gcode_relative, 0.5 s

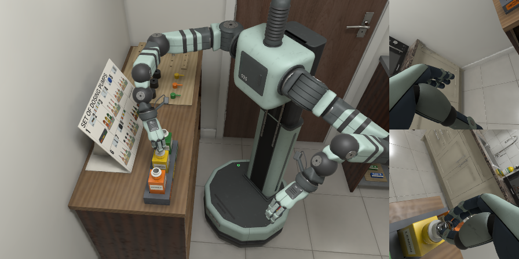R 526 -19 175, 0 0 -100, 16 99 0, 11, tips 13 29 104, 20 52 105, 5 53 105, -9 36 47. L 341 419 192, 1 0 -100, -100 6 -1, 81, tips 13 10 103, 18 -89 104, 3 -89 105, -11 -90 102. Base. Camera 831 685 1067, -38 -57 -73, -84 55 0

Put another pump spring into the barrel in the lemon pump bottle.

T1 G91 G1 X-0.5 Y-0.1 Z-6.6 A0.0 B0.0 C0.0 S0.0
T1 M100 (thumb) -1.0 -8.6 2.7
T1 M100 (index) 1.1 5.3 2.3
T1 M100 (middle) 0.0 3.6 1.3
